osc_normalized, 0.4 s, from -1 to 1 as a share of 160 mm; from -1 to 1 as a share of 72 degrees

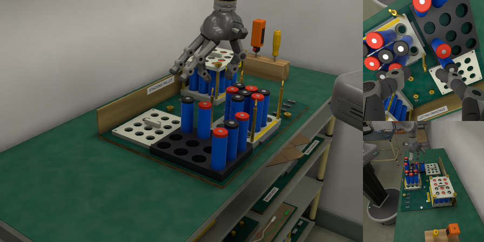R 513 199 210, 1 3 -100, 9 100 4, 44, tips 0 -35 176, 30 124 157, 0 33 178, -30 124 157. Base. Camera -393 843 623, 77 -45 -45, -50 -87 2

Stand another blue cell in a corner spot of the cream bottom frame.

[-0.113, 0.289, -0.223, -0.003, -0.002, 0.071, 0.42, 0.000, 0.000, 0.000, 0.000, 0.000, 0.000, 0.000, 0.000, 0.000, 0.000, 0.000, 0.000, 0.000, 0.000, 0.000]
